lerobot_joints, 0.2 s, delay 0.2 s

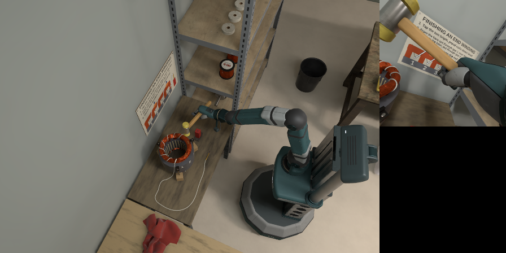R joints 13 11 121 -20 16, 644 -115 1029, 55 4 -83, 77 -41 49, 0, tips 37 78 95, 19 44 66, 6 40 63. Torso joints 542. Base. Camera 376 693 2517, 17 -44 -88, -97 -25 -6
{"j1.pos": 13.5, "j2.pos": 11.4, "j3.pos": 120.6, "j4.pos": -20.0, "j5.pos": 16.2, "grip.pos": 0, "thumb_x.pos": 37.3, "thumb_y.pos": 77.8, "thumb_z.pos": 95.5, "index_x.pos": 19.2, "index_y.pos": 44.0, "index_z.pos": 66.2, "middle_x.pos": 6.1, "middle_y.pos": 39.8, "middle_z.pos": 63.2, "t1.pos": 542.3, "forward.pos": 0.0, "left.pos": 0.0, "turn_left.pos": 0.0}

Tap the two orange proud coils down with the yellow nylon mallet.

{"j1.pos": 14.7, "j2.pos": 12.9, "j3.pos": 123.3, "j4.pos": -18.8, "j5.pos": 8.3, "grip.pos": 0, "thumb_x.pos": 34.3, "thumb_y.pos": 84.7, "thumb_z.pos": 87.9, "index_x.pos": 19.3, "index_y.pos": 44.8, "index_z.pos": 62.1, "middle_x.pos": 4.0, "middle_y.pos": 40.6, "middle_z.pos": 64.5, "t1.pos": 542.2, "forward.pos": 0.3, "left.pos": 0.0, "turn_left.pos": 0.0}
